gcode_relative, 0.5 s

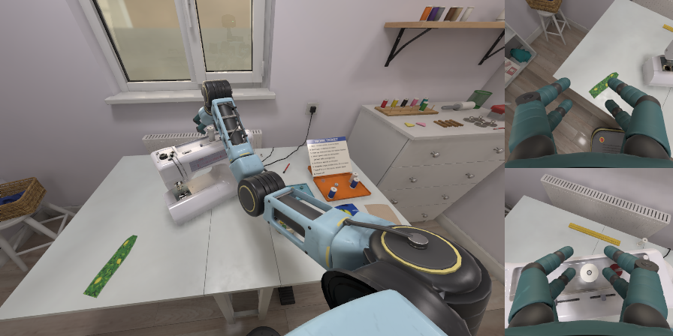R 737 -258 1065, 67 -5 -74, -7 -100 0, 41, tips 18 -29 131, 19 29 131, -19 29 131, -19 -28 131. L 474 291 1079, 64 5 -77, 9 -100 0, 51, tips 19 34 131, 19 -33 131, -19 -33 131, -19 33 131. Base. Head -34 40. Camera 124 -47 1374, 63 -43 -65, -57 -82 0

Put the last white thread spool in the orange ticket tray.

T1 G91 G1 X0.0 Y0.0 Z0.0 A0.0 B0.0 C0.0 S0.0
T1 M100 (thumb) 0.0 31.3 -9.9
T1 M100 (index) 0.0 -40.2 -15.8
T1 M100 (middle) 0.0 -39.2 -16.3
T1 M100 (ring) 0.0 38.8 -16.3
T2 G91 G1 X0.0 Y0.0 Z0.0 A0.0 B0.0 C0.0 S50.7
